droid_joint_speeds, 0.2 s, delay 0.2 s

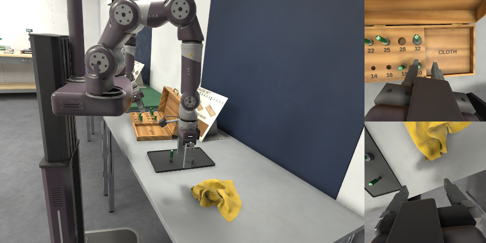R joints 16 27 40 108 1 5 -17, 337 -267 152, 0 0 -100, 1 -100 0, 94. L joints 73 38 42 110 -63 -28 -19, 230 417 119, 42 -6 -90, -14 -99 0, 36. Torso joints 900. Base. Camera 128 -992 562, 24 91 -34, 97 -22 9

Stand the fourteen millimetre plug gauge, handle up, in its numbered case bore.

[0.00, 0.00, 0.00, 0.00, 0.01, 0.00, -0.02, 0.00, -1.03, -0.31, 0.61, 0.14, 0.93, -0.43, -0.40, 0.62, 0.000, 0.000, 0.000, 0.00]
